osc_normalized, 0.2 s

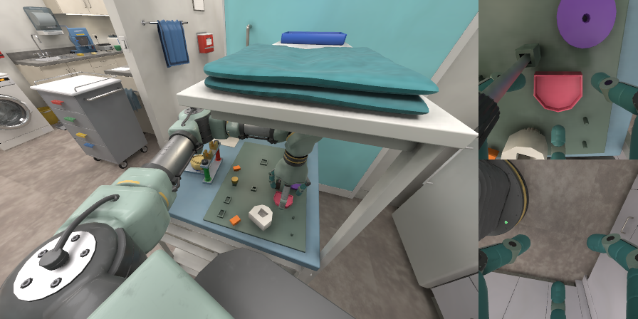R 233 -441 56, 0 0 -100, -3 -100 0, 70, tips 0 -43 147, 38 22 147, -37 21 147. L 458 113 44, 0 0 -100, 67 -74 0, 81, tips 0 49 147, 42 -24 147, -42 -24 146. Base. Head 34 40. Camera 94 46 480, 63 43 -65, 56 -83 0

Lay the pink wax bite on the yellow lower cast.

[0.000, 0.000, 0.000, 0.000, 0.000, 0.000, 0.01, 0.000, 0.000, 0.000, 0.000, 0.000, 0.000, 0.000, 0.000, 0.000, -0.003, 0.006, -0.075, 0.000, 0.000, 0.000, -0.14, 0.000, 0.000, 0.000, 0.000, 0.000, 0.000, 0.000, 0.000, 0.000, 0.000, 0.000, 0.000, 0.000, 0.000]
